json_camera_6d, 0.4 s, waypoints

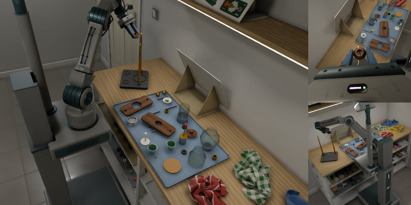R -117 -421 1520, 54 81 24, -48 53 -70, 39. Base. Camera 1024, 7 -78 -63
{"arm": {"position": [-0.117, -0.421, 1.520], "rotation": [0.693, -0.267, -0.669, -0.476, 0.527, -0.704], "gripper": 0.039}, "base": [0.000, 0.000, 0.000]}

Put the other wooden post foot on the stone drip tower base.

{"arm": {"position": [-0.124, -0.422, 1.528], "rotation": [0.699, -0.274, -0.661, -0.462, 0.532, -0.709], "gripper": 0.033}, "base": [0.000, 0.000, -0.001]}
